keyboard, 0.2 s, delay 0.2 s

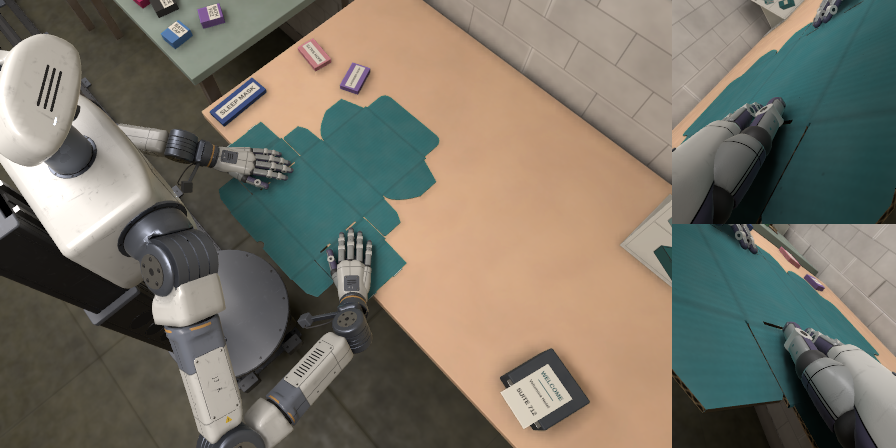R -56 1178 349, 0 94 34, 0 -34 94, 30, tips 55 104 74, 27 144 97, 4 154 102, -17 145 97, -40 123 85. L -295 1177 612, 33 94 -3, -94 33 7, 30, tips 56 -104 74, 27 -143 97, 4 -154 101, -18 -145 98, -40 -123 85. Camera 1933, -7 92 38, 100 7 0

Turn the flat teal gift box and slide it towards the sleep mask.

R> r23 x8 index 0 1 -2 middle 1 -1 1 ring 1 2 -2 L> r23 x8 index 0 -1 -1 middle 0 1 1 ring -1 -1 -1
